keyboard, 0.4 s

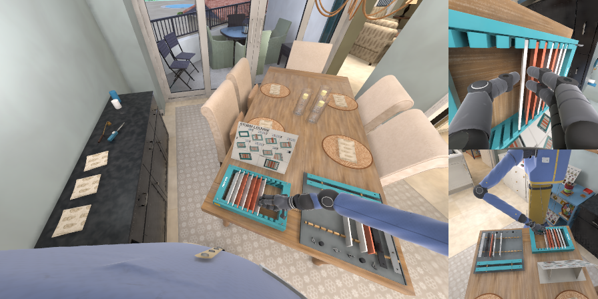R 230 908 347, -60 76 24, -71 -65 27, 12, tips 0 -18 177, 15 17 178, -15 16 178. Base. Camera 975, 0 76 65, 100 1 0

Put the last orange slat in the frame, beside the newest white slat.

> d72 r26 s25 k1 l4
